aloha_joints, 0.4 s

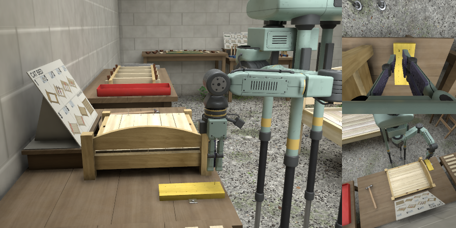R joints -118 91 86 118 -93 -93 -1, 450 364 88, 0 0 -100, 0 100 0, 16. Torso joints 602. Base. Camera 645 1261 489, -7 -96 -26, -100 8 -1
[-2.053, 1.595, 1.497, 2.067, -1.632, -1.623, -0.016, 0.13, 0.602, 0.000, 0.000, 0.000]

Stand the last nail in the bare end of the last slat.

[-2.052, 1.583, 1.511, 2.068, -1.613, -1.615, -0.017, 0.13, 0.602, 0.000, 0.000, 0.000]
